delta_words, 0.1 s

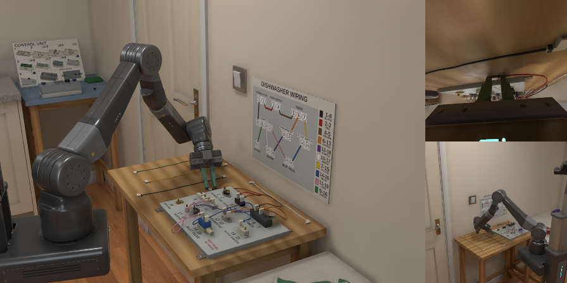R -17 706 1531, 17 69 -71, 97 0 23, 17. Base. Camera 723, 0 34 94, 100 1 0

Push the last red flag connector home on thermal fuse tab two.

R right 5 up 24 away 1 tipaway 1 close 17 B500500500
